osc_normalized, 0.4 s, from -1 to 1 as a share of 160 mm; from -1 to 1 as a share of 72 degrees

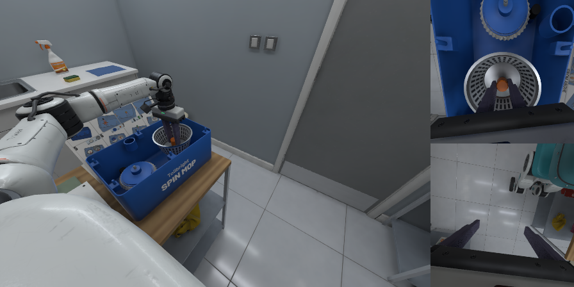R 301 -301 321, 0 0 -100, 0 100 0, 128. L 486 507 125, 0 0 -100, -12 99 0, 31. Base. Head 34 40. Camera 140 48 567, 63 43 -65, 56 -83 0

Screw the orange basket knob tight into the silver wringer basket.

[0.000, 0.000, 0.000, 0.000, 0.000, 0.000, -1.00, 0.000, 0.000, 0.000, -0.001, 0.000, -0.003, 0.33, 0.000, 0.000, 0.000, 0.000, 0.000]
